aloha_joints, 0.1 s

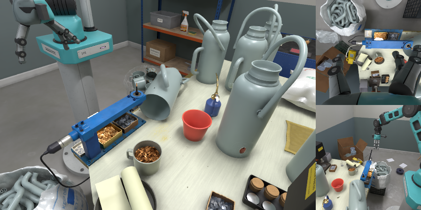R joints 35 31 92 0 57 -129, 436 -286 376, 0 0 -100, -8 100 0, 104, tips 0 -61 122, 19 86 108, 0 58 124, -19 86 108. Camera 955 -477 565, -48 64 -60, 78 62 4
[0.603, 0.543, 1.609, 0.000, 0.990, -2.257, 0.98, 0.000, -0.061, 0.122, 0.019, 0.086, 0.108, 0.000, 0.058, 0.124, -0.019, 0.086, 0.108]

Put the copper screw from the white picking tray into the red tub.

[0.608, 0.554, 1.677, -0.003, 0.922, -2.399, 0.81, 0.000, -0.050, 0.122, 0.019, 0.086, 0.109, 0.000, 0.048, 0.124, -0.019, 0.086, 0.109]
